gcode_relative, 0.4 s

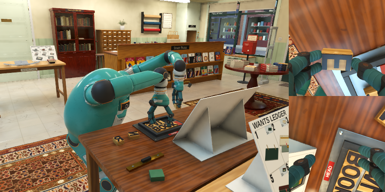R 452 -236 91, 7 -6 -100, -96 28 -8, 70, tips 0 -44 145, 12 43 147, -12 43 147. L 479 71 90, 1 -1 -100, 47 -88 1, 45, tips 0 31 145, 12 -31 146, -12 -31 146. Base. Camera 675 -1169 529, -30 90 -30, 95 32 2

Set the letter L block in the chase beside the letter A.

T1 G91 G1 X28.2 Y-105.0 Z-0.3 A1.0 B2.0 C15.2 S70.5
T2 G91 G1 X0.0 Y0.0 Z0.0 A0.0 B0.0 C0.0 S30.4
